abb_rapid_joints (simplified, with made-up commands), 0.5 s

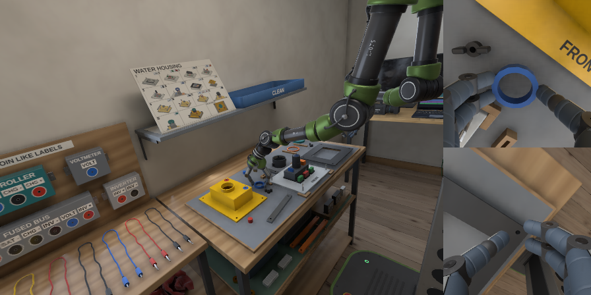R joints 42 -11 96 40 -81 94, 365 -379 105, 0 0 -100, -77 -64 0, 16, tips 0 -17 145, 12 16 147, -12 16 147. L joints 1 6 67 -29 -40 -134, 536 261 40, 0 1 -100, 87 50 0, 44, tips 0 29 145, 12 -32 147, -12 -31 147. Torso joints 827. Base. Camera -70 932 586, 74 -58 -35, -66 -74 -16
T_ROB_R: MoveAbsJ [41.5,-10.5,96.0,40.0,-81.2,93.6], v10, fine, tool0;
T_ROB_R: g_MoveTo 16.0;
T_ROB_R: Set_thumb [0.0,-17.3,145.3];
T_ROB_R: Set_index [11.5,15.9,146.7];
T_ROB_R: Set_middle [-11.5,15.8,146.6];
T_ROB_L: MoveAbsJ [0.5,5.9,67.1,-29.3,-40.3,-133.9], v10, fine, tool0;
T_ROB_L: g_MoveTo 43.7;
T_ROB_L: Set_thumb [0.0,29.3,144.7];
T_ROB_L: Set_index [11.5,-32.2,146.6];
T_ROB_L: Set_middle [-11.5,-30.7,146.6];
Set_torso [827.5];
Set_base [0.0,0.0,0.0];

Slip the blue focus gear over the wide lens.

T_ROB_R: g_MoveTo 16.6;
T_ROB_R: Set_thumb [0.0,-17.4,145.2];
T_ROB_R: Set_index [11.5,16.4,146.9];
T_ROB_R: Set_middle [-11.5,15.8,146.8];
T_ROB_L: MoveAbsJ [-9.7,-4.1,96.9,-20.6,-57.8,-147.2], v300, fine, tool0;
T_ROB_L: g_MoveTo 29.1;
T_ROB_L: Set_thumb [0.0,17.5,141.6];
T_ROB_L: Set_index [11.5,-21.7,144.6];
T_ROB_L: Set_middle [-11.5,-20.3,144.6];
Set_base [0.0,-0.1,0.0];
